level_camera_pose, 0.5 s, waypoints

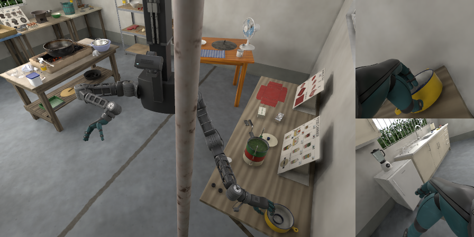R -517 922 862, -3 55 -83, -98 12 12, 96, tips 15 -12 123, 21 106 124, 4 106 125, -13 107 122. L 487 1163 517, 54 82 -16, -79 57 23, 34, tips 15 -23 124, 21 -71 125, 4 -71 125, -12 -72 122. Base. Camera 1219, 0 66 75, 100 1 0
R371731465497555417402512512096t500500500i500500500m500500500r500500500 L622791379554582484421557523034t500500500i500500500m500500500r500500500 B500500500

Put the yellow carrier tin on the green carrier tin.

L622796379554583484420556523034
